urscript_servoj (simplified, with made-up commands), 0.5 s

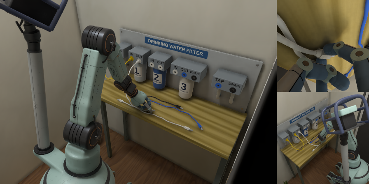R joints -11 9 133 -80 33 134, 406 -46 11, 36 -44 -82, 51 -64 57, 20, tips 0 29 101, 12 3 143, -13 5 144. Torso joints 114. Base. Camera -407 -548 821, 66 47 -58, 57 -82 -1
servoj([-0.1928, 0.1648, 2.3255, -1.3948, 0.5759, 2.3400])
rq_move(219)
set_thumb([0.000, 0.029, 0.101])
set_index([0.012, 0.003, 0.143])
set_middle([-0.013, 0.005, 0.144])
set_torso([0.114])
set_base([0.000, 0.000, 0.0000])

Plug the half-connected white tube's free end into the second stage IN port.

servoj([-0.2131, 0.0262, 2.2921, -1.2507, 0.5262, 1.9479])
rq_move(248)
set_thumb([0.000, 0.028, 0.101])
set_index([-0.003, 0.000, 0.135])
set_middle([0.003, 0.000, 0.136])
set_base([0.000, 0.000, 0.0001])
